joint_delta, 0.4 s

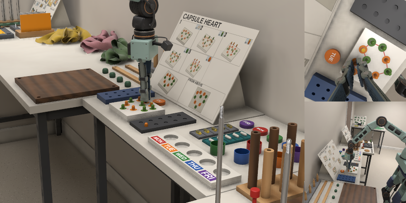R joints 10 58 9 83 -12 39 54, 602 -41 47, 1 0 -100, -76 -65 -1, 9. Torso joints 436. Base. Camera -197 -1340 535, 51 80 -32, 84 -54 0

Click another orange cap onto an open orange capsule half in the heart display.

R499500500498501507499515 B500500500
